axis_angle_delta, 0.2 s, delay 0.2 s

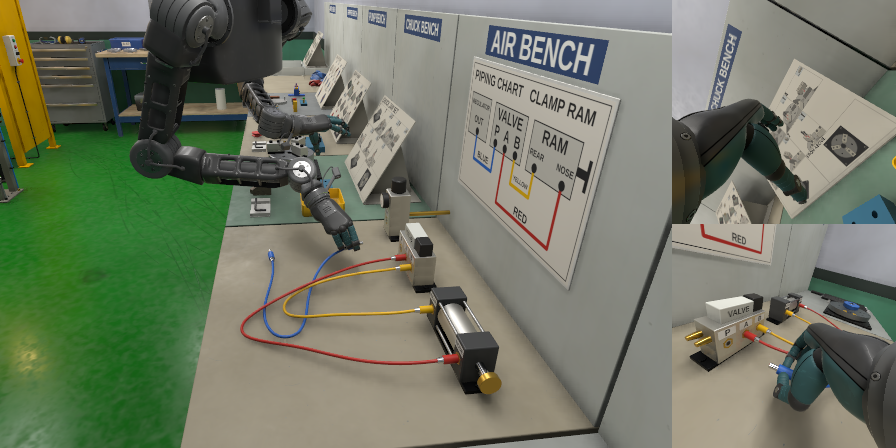R 399 -175 898, 39 13 -91, 65 -74 17, 1, tips 18 34 106, 18 57 109, 6 44 63, -10 42 56. L 170 260 1023, 25 66 -71, -75 -34 -57, 96, tips 15 12 123, 21 -106 124, 4 -106 125, -13 -107 122. Base. Camera 710 -1111 1445, -32 84 -44, 93 36 1

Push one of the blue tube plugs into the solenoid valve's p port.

right position: 2.3 1.0 -1.2; rotation: -0.17 0.05 -0.98 15.2; gripper: 0.0; thumb: 0.2 2.1 -1.4; index: 0.6 -2.3 -1.8; middle: 0.0 0.0 0.1; ring: 0.0 0.0 0.0
left position: 0.0 0.0 0.0
base: 0.0 0.0 0.0
